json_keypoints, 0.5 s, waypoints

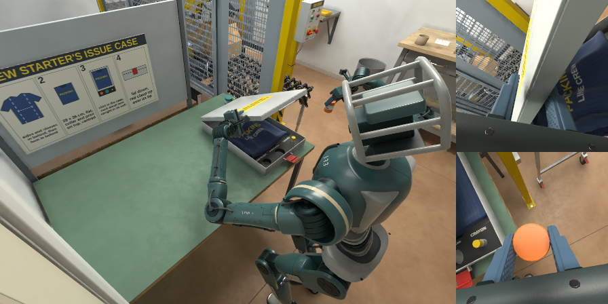R 355 -455 249, 45 -13 -88, -28 -96 0, 40. L 568 -31 251, 33 -91 -25, -51 5 -86, 33. Base. Camera -33 642 907, 51 -50 -70, -68 -73 2
{"right": {"points": [301.7, -438.7, 355.3, 364.0, -425.6, 249.1, 347.0, -483.6, 249.3]}, "left": {"points": [528.5, 78.2, 280.2, 554.4, -29.9, 227.8, 581.4, -32.5, 273.5]}, "base": [0.0, 0.0, 0.000]}

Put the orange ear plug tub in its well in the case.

{"right": {"points": [312.1, -429.3, 318.8, 370.4, -407.2, 212.7, 365.8, -461.6, 212.9]}, "left": {"points": [572.3, 76.0, 339.1, 594.6, -32.3, 285.6, 629.5, -31.8, 325.0]}}
